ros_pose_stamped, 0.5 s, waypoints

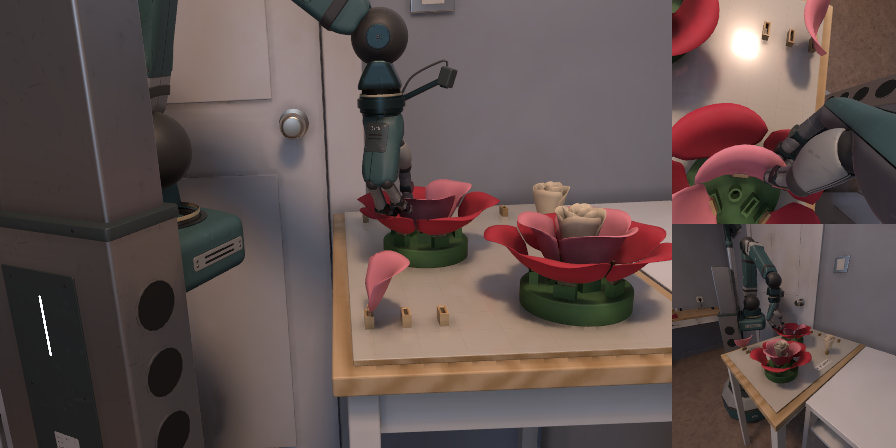R 209 -337 107, 60 -7 -80, -79 9 -60, 1, tips 16 37 125, 21 53 126, 4 53 125. Base. Camera -610 -664 329, 85 46 -27, 46 -88 -5
pose: {position: {x: 0.2091, y: -0.3365, z: 0.1072}, orientation: {x: -0.632, y: 0.707, z: -0.238, w: 0.211}}
gripper: {position: 0.0009}
thumb: {thumb_x: 0.0155, thumb_y: 0.0373, thumb_z: 0.1250}
index: {index_x: 0.0212, index_y: 0.0531, index_z: 0.1255}
middle: {middle_x: 0.0042, middle_y: 0.0532, middle_z: 0.1250}
base: {forward: 0.0000, left: 0.0000, turn_left: 0.000}

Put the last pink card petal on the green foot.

pose: {position: {x: 0.1875, y: -0.3360, z: 0.1276}, orientation: {x: -0.635, y: 0.704, z: -0.238, w: 0.212}}
gripper: {position: 0.0248}
thumb: {thumb_x: 0.0155, thumb_y: 0.0273, thumb_z: 0.1248}
index: {index_x: 0.0210, index_y: 0.0671, index_z: 0.1254}
middle: {middle_x: 0.0042, middle_y: 0.0668, middle_z: 0.1246}
